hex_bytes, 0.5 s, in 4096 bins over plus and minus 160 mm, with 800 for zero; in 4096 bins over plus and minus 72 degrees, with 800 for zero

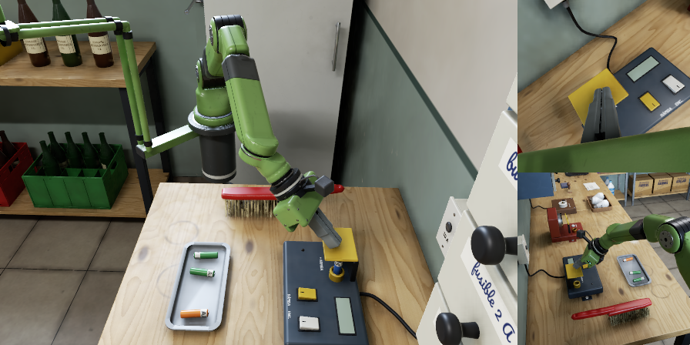R 145 556 529, 62 72 -31, -45 0 -89, 0. Camera 654, 0 59 81, 100 0 0

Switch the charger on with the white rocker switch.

896B0376B77E815884FFF
